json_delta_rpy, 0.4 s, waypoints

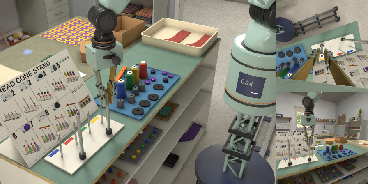R 707 -451 193, 0 0 -100, 90 -45 0, 22. Base. Camera 1592 202 931, -73 -42 -54, -50 87 1

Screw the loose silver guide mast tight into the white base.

{"arm": {"position": {"x": 0.3, "y": 0.6, "z": 0.0}, "rotation": {"roll": 0.0, "pitch": 0.0, "yaw": 38.6}}, "base": {"forward": 0.2, "left": -0.1, "turn_left": 0.0}}
